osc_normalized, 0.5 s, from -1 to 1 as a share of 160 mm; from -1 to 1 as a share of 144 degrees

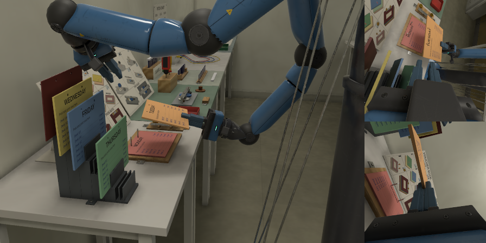R 374 -217 131, 96 -2 26, -26 -3 96, 4. L 573 -64 313, -37 -58 -73, -91 6 42, 16. Base. Camera 415 933 533, -3 -94 -34, -100 3 0

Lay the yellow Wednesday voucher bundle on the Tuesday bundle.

[0.114, -0.177, -0.219, 0.001, 0.088, -0.047, 0.99, 0.436, 0.448, 0.186, 0.008, -0.129, -0.047, 0.65, 0.000, 0.000, 0.000]
